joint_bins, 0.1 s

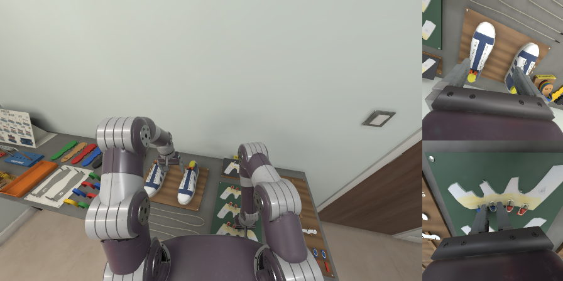R joints -10 56 26 128 0 -30 10, 246 -156 26, 0 0 -100, -1 100 0, 22. L joints 4 26 15 101 0 38 -4, 455 215 250, 0 0 -100, 0 100 0, 94. Torso joints 810. Base. Camera 26 2 882, 72 2 -69, 2 -100 0

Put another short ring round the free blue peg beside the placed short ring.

134 123 128 133 128 128 124 59 128 128 128 128 128 128 128 255 128 128 128 128
